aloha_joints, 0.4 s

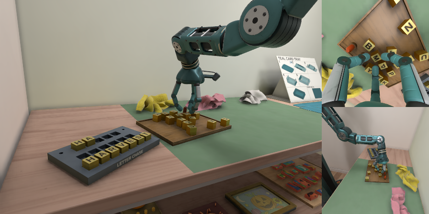R joints 15 25 67 -37 -75 -111, 515 -182 55, 0 0 -100, -19 98 0, 33, tips 0 -24 152, 21 12 153, -21 12 152. Torso joints 777. Camera 109 419 248, 64 -72 -26, -73 -68 6
[0.261, 0.429, 1.162, -0.643, -1.302, -1.940, 0.22, 0.000, -0.024, 0.152, 0.021, 0.012, 0.153, -0.021, 0.012, 0.152, 0.777]

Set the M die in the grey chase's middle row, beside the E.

[0.259, 0.435, 1.100, -0.654, -1.258, -1.903, 0.22, 0.000, -0.024, 0.152, 0.022, 0.012, 0.153, -0.022, 0.012, 0.152, 0.777]
